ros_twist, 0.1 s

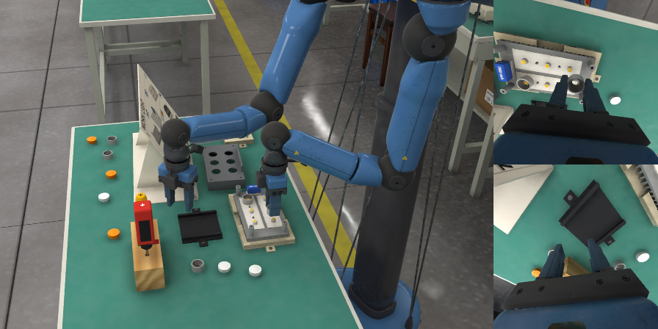R 552 -125 88, 0 0 -100, -59 81 0, 46. L 345 22 94, 0 1 -100, 32 95 1, 31. Base. Camera 1062 1086 1089, -42 -71 -56, -86 51 1

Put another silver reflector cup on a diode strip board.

right_twist: {linear: {x: 0.199, y: -0.078, z: -0.019}, angular: {x: -0.03, y: -0.03, z: 0.11}}
right_gripper: {position: 0.046}
left_twist: {linear: {x: -0.004, y: -0.028, z: 0.004}, angular: {x: 0.00, y: 0.00, z: 0.00}}
left_gripper: {position: 0.027}
cmd_vel: {linear: {x: 0.000, y: 0.000}, angular: {z: 0.00}}
